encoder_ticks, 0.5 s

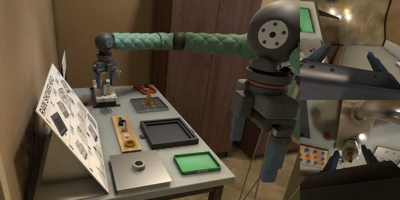R joints 84 47 -81 87 85 -94 -90, 884 -330 101, 0 0 -100, -78 -63 0, 66. L joints 96 83 -78 125 -80 104 -136, 560 469 251, 0 0 -100, 0 100 0, 110. Torso joints 623. Base. Camera 784 811 493, -10 -92 -38, -99 9 5
3001,2585,1124,3033,3016,984,1024,66,3136,2988,1156,3468,1142,3226,495,110,623,0,0,2048

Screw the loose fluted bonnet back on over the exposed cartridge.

3001,2584,1125,3032,3015,981,1076,34,3137,2988,1157,3468,1142,3227,495,110,622,0,0,2048
